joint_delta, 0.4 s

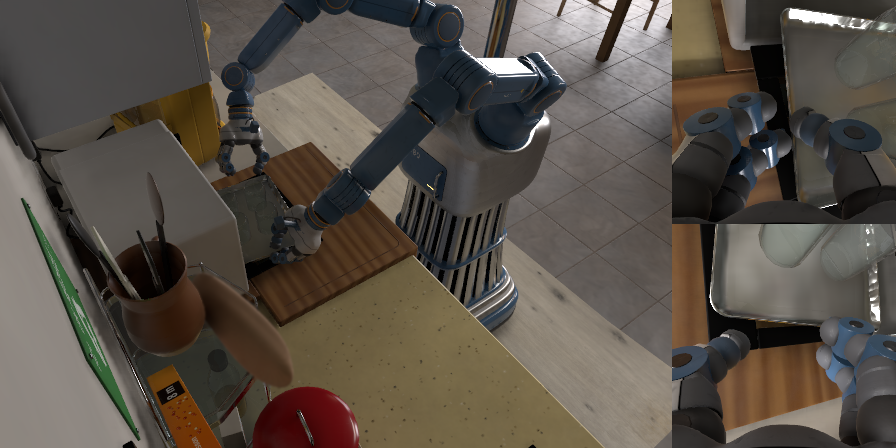R joints 5 56 -9 69 42 45 -37, 666 -139 75, 34 59 -73, 94 -16 31, 51, tips 0 -38 116, 16 36 117, -7 37 117. L joints -2 58 -12 68 38 24 47, 722 145 73, 56 -34 -75, -17 -94 30, 3, tips 0 16 116, 15 -15 118, -16 -5 113. Torso joints 205. Camera 1062 863 988, -38 -57 -73, -83 56 0

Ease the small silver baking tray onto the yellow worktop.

R536453578598564313356498t500501500i499500500m493499500 L486569457356482579566505t500500500i500500500m501491505
